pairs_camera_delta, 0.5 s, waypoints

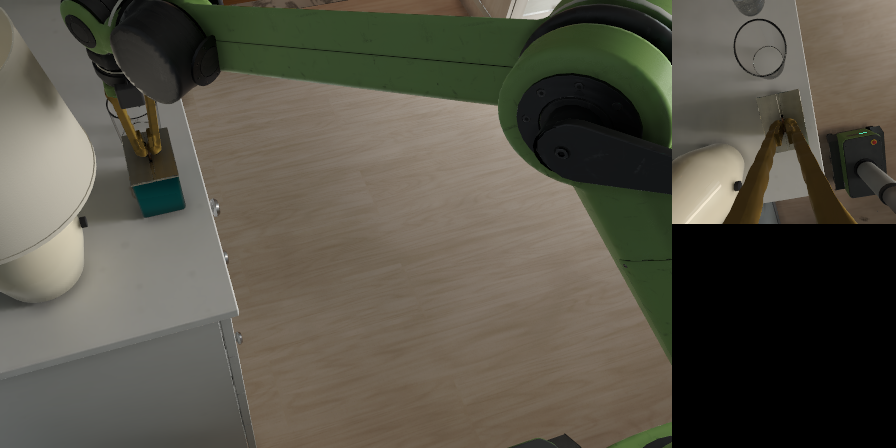R -284 -120 967, -7 50 87, 95 -23 21, 1. Camera 1722, 5 -56 -83

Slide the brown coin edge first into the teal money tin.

position x=+0 y=+5 z=+7 grip=-1
